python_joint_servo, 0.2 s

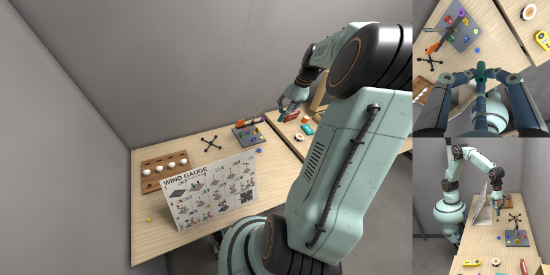R joints 37 26 83 4 67 120, 434 -321 323, 0 1 -100, -93 -36 -1, 16, tips 0 -16 146, 13 8 146, -14 8 147. Torso joints 305. Base. Camera 43 189 771, 60 -17 -78, -27 -96 0
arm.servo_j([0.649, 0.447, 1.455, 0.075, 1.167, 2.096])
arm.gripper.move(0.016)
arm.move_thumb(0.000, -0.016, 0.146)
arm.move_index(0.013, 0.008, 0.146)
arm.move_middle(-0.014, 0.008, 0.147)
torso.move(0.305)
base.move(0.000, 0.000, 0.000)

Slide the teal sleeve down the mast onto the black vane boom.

arm.servo_j([0.577, 0.511, 1.235, 0.057, 1.316, 2.096])
arm.gripper.move(0.001)
arm.move_thumb(0.000, -0.004, 0.140)
arm.move_index(-0.003, 0.000, 0.137)
arm.move_middle(0.001, -0.003, 0.138)
